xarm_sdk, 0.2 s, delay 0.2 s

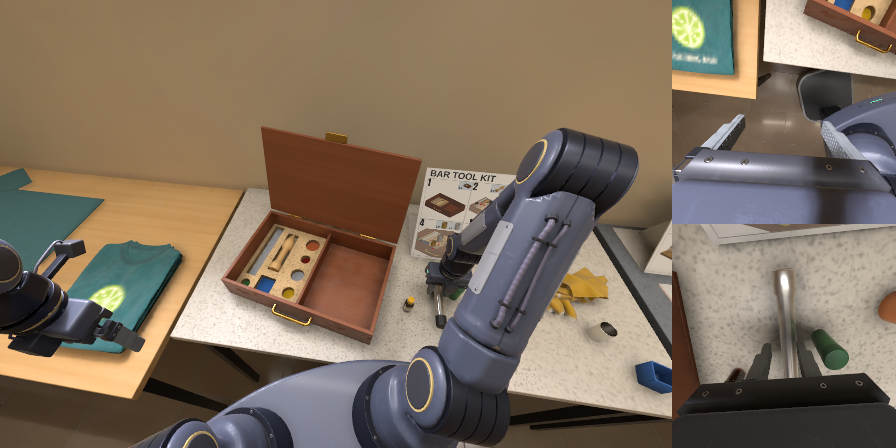R 314 -398 33, 0 0 -100, -37 -93 0, 35. L 271 330 302, 0 0 -100, -34 -94 0, 110. Base. Head -14 50. Camera 46 -19 765, 62 -15 -77, -24 -97 0
right.set_servo_cartesian([313.9, -397.7, 33.0, -179.8, 0.1, -21.9])
right.set_gripper_position(274)
left.set_servo_cartesian([271.5, 329.7, 301.5, -179.9, 0.0, -20.1])
left.set_gripper_position(850)
base.move(0.0, 0.0, 0.0)
head.move(-13.9, 50.0)

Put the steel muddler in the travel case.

right.set_servo_cartesian([313.7, -398.2, 19.1, -179.8, 0.2, -22.4])
right.set_gripper_position(112)
left.set_servo_cartesian([271.8, 329.4, 301.4, -179.9, 0.1, -20.1])
base.move(0.3, 0.1, 0.0)
head.move(-13.8, 50.0)
